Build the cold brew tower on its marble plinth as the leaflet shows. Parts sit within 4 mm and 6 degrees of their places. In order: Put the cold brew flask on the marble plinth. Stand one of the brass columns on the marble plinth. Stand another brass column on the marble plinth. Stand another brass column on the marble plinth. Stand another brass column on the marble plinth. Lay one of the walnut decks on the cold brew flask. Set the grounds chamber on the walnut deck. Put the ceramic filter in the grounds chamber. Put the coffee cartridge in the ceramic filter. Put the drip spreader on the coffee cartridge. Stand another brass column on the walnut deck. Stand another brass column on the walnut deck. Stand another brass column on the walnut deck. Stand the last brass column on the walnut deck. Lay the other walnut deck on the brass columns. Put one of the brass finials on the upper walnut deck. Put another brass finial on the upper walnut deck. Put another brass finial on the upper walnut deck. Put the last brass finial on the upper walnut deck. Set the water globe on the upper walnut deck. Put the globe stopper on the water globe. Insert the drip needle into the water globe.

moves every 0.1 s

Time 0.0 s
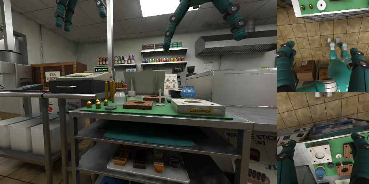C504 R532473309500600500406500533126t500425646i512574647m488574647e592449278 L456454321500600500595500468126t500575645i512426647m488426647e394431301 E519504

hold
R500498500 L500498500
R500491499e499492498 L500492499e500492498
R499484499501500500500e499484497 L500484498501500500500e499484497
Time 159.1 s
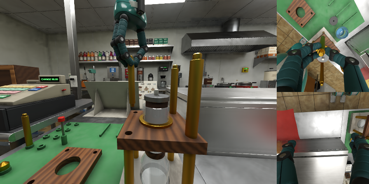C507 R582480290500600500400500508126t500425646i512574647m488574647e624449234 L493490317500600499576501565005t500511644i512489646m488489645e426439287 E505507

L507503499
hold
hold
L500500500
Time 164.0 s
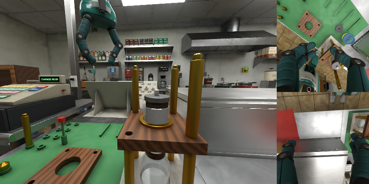C507 R582480290500600500400500508126t500425646i512574647m488574647e624449234 L468488321501600500584500554034t500526645i512475647m488475647e405442281 E505507

L450519510500507501500e466510486
L450520510500507500500e468512486
L450520510500507500500
L449522510500507500500
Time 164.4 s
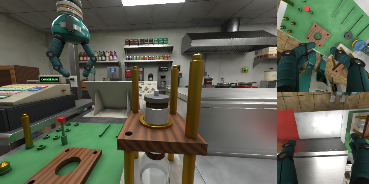C507 R582480290500600500400500508126t500425646i512574647m488574647e624449234 L445497325500600500590500545034t500526645i512475647m488475647e391447275 E505507

L450521510500507500500
L451521510500507500500
L450522510501507501500
L450523510501507501500
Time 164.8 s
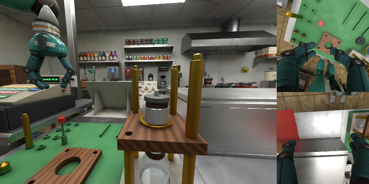C507 R582480290500600500400500508126t500425646i512574647m488574647e624449234 L423507329500600500594500534034t500526645i512475647m488475647e381453269 E505507

L451523510500507500500e486508488
L452523510500507500500
L453524510501507500500
L456526509501507500500
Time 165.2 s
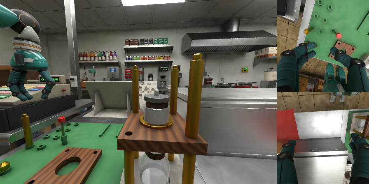C507 R582480290500600500400500508126t500425646i512574647m488574647e624449234 L402517334500600500597500524034t500526645i512475647m488475647e375458264 E505507

L461525507500506500500
L473521505
L486515503501502501500
L496508501
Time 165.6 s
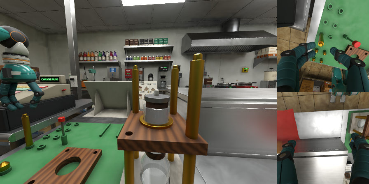C507 R582480290500600500400500508126t500425646i512574647m488574647e624449234 L389526336500600500598500518034t500526645i512475647m488475647e373462263 E505507

L499502500
hold
hold
L501505500
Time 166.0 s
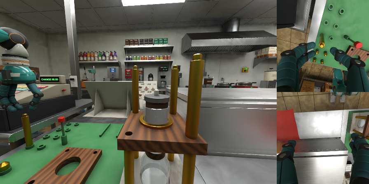C507 R582480290500600500400500508126t500425646i512574647m488574647e624449234 L389527336500600500598500518034t500526645i512475647m488475647e373462263 E505507

L501510500
L501517500
L500522500t500496500i500505500m500505500
L500519500t500488500i500512500m500512500
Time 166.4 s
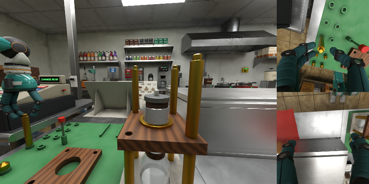C507 R582480290500600500400500508126t500425646i512574647m488574647e624449234 L389535336500600500598500518030t500524645i512477647m488477647e373464264 E505507

L500513500t500488500i500512500m500512500
L500506500t500496499i500504499m500504499
Lt500488495i500510496m500510496
L500500500t500498499i500502499m500502499
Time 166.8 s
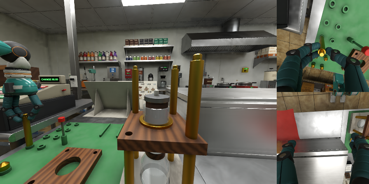C507 R582480290500600500400500508126t500425646i512574647m488574647e624449234 L389537336500600500598500518009t500513644i512487645m488487646e373466264 E505507

Lt500491497i500507498m500508498
Lt500484493i500513495m500514495
Lt500476487i500520491m500520491
hold
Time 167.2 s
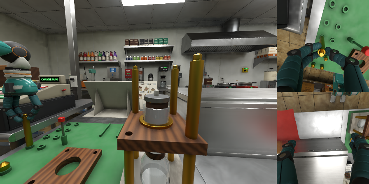C507 R582480290500600500400500508126t500425646i512574647m488574647e624449234 L389537336500600500598500518006t500512644i512489645m488489646e373466264 E505507

Li500518492
hold
hold
L500493500
L501485500
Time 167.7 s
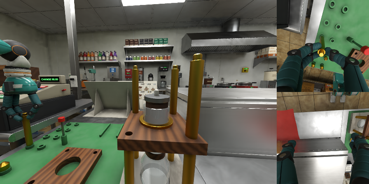C507 R582480290500600500400500508126t500425646i512574647m488574647e624449234 L389535336500600500598500518006t500512644i512489645m488489646e373465264 E505507

L506475498
L512468495e501484497
L524466489
L535469484
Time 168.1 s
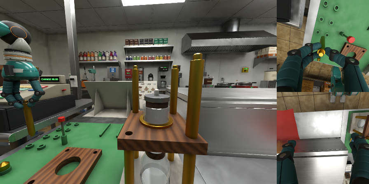C507 R582480290500600500400500508126t500425646i512574647m488574647e624449234 L397522333500600501598500518006t500511643i512489645m488489646e373459262 E505507

L541474481
L543478480499500500500
L545480480
L546481480
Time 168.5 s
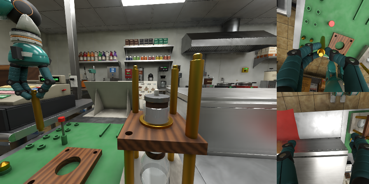C507 R582480290500600500400500508126t500425646i512574647m488574647e624449234 L417512324499600500598500518006t500511643i512489645m488489646e374455262 E505507

L546482480
L545483480e513488510
L546483479
L546483479
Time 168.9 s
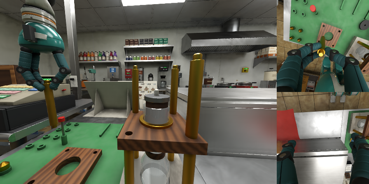C507 R582480290500600500400500508126t500425646i512574647m488574647e624449234 L437505315500600501598500518006t500511643i512489645m488489646e379450266 E505507

L546485480
L546485480
L547485479
L546485479e529486516
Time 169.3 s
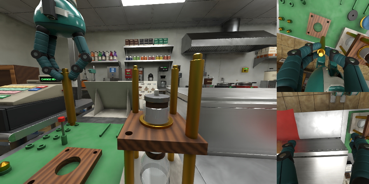C507 R582480290500600500400500508126t500425646i512574647m488574647e624449234 L457498306500600500598500518006t500511643i512489645m488489646e389446273 E505507

L546485480e531485515
L547486480e534486515
L547486479e537487514
L546487479e538486511
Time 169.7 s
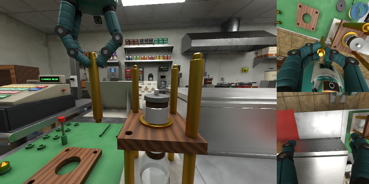C507 R582480290500600500400500508126t500425646i512574647m488574647e624449234 L478492297500600500598500518006t500511643i512488645m488489646e404440280 E505507

L543489480500500500500
L539494483
L528499488
L515503493
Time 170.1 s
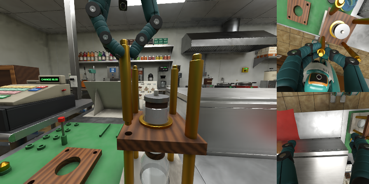C507 R582480290500600500400500508126t500425646i512574647m488574647e624449234 L493490291499600500598501518005t500511643i512488645m488489646e418436283 E505507

L505503497
hold
L500500500
hold
hold
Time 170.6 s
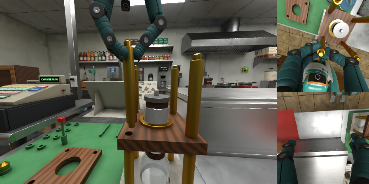C507 R582480290500600500400500508126t500425646i512574647m488574647e624449234 L493491290500600500598500518005t500511643i512488645m488489646e420436283 E505507

L498502501
L497504501
L497504500t500479489i500519491m500519491
L498504500
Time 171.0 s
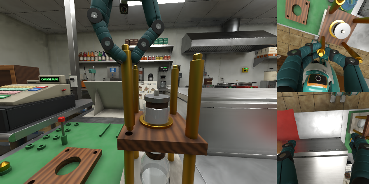C507 R582480290500600500400500508126t500425646i512574647m488574647e624449234 L492492290500600500598500518005t500511643i512489645m488489645e419437284 E505507

L499505500
L499506500
L499506500
L500505500
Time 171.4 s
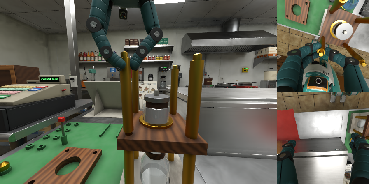C507 R582480290500600500400500508126t500425646i512574647m488574647e624449234 L492495290500600500598500518005t500511643i512489645m488489645e418438284 E505507

L500505500
L500505500
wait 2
Lt500482491i500516493m500516493
Lt500492497i500507498m500507498
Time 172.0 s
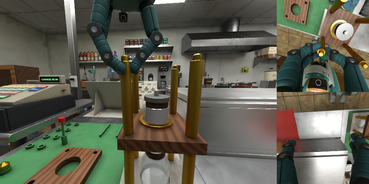C507 R582480290500600500400500508126t500425646i512574647m488574647e624449234 L492496291500600500598500518006t500511644i512488645m488489645e418439284 E505507

Lt500501500i500499500m500499500
Lt500502500i500498500m500498500
Lt500503500i500497500m500497500
Lt500503500i500496500m500496500
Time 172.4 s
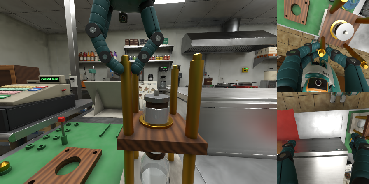C507 R582480290500600500400500508126t500425646i512574647m488574647e624449234 L492496290500600500598500518012t500515644i512486646m488486646e418439284 E505507

Lt500508500i500492500m500491500
Lt500508501i500492501
Lm500494501
hold
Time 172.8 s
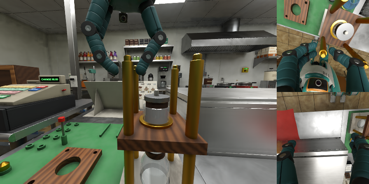C507 R582480290500600500400500508126t500425646i512574647m488574647e624449234 L492496290500600500598500518028t500523645i512478647m488478647e418439284 E505507

hold
L500498500m500499500
L500495500
L500490500
L500485500
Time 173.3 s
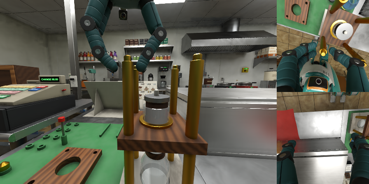C507 R582480290500600500400500508126t500425646i512574647m488574647e624449234 L492494290500600500598500518029t500523645i512477647m488477647e418438284 E505507

L500481500
L500479500t500503501i500497500m500498500
L499482500t500512501i500489500m500489500
L498486501t500520500i500481500m500481500
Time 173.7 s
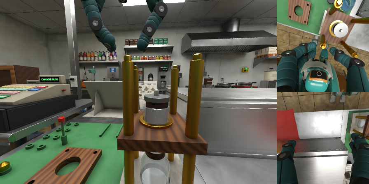C507 R582480290500600500400500508126t500425646i512574647m488574647e624449234 L492486290500600500598500518036t500527646i512474647m488474647e418435282 E505507

L493493503500501500500t500525500i500475500m500475500
L488499506500502500500t500527500i500473500m500473500e490500497
L483506508500503500500t500525500i500472500m500472500e485503497
L480510510500503500500t500524500i500477500m500477500
